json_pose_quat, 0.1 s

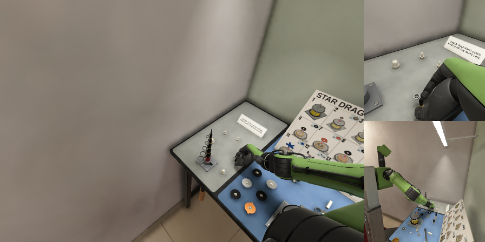R 398 -466 23, 33 42 -84, 78 -63 0, 8, tips 15 30 124, 15 63 125, 7 43 75, -10 40 66. Base. Head -27 44. Camera 123 -67 682, 64 -32 -70, -46 -89 -2
{"arm": {"position": [0.398, -0.466, 0.023], "rotation": [0.122, -0.866, -0.414, -0.252], "gripper": 0.008, "thumb": [0.015, 0.030, 0.124], "index": [0.015, 0.063, 0.125], "middle": [0.007, 0.043, 0.075], "ring": [-0.010, 0.040, 0.066]}, "base": [0.000, 0.000, 0.000], "head": [-0.479, 0.766]}

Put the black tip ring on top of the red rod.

{"arm": {"position": [0.399, -0.465, 0.022], "rotation": [0.117, -0.875, -0.395, -0.254], "gripper": 0.003, "thumb": [0.015, 0.033, 0.124], "index": [0.016, 0.058, 0.125], "middle": [0.007, 0.043, 0.074]}}
